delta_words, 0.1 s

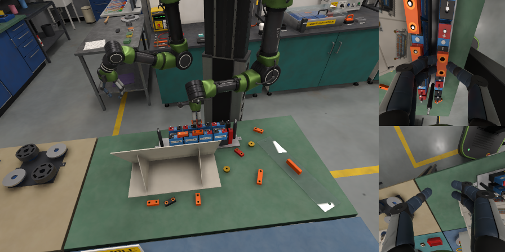R -423 595 891, 0 100 0, 99 0 -11, 38, tips 0 -28 146, 12 26 147, -12 26 146. L -17 714 796, 0 100 0, -9 0 100, 14, tips 0 16 144, 12 -16 146, -12 -15 147. Base. Camera 859, -5 69 73, 100 7 0

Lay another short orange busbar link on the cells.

R right 0 close 1t500500500i500500500m500500500 L left 1 down 2 cw 1 close 14t500486494i500512495m500514495 B500500500
